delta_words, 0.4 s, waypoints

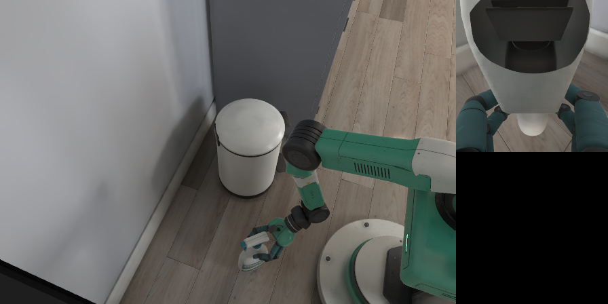R 83 1158 345, -72 60 -34, -43 0 90, 29, tips 19 -21 146, 18 23 146, -18 28 146, -18 -28 146. Camera 1336, -1 84 54, 100 1 0

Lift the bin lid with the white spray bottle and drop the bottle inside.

R right 4 away 11 tipaway 0 close 15t500529485i500460478m500456478r500542480
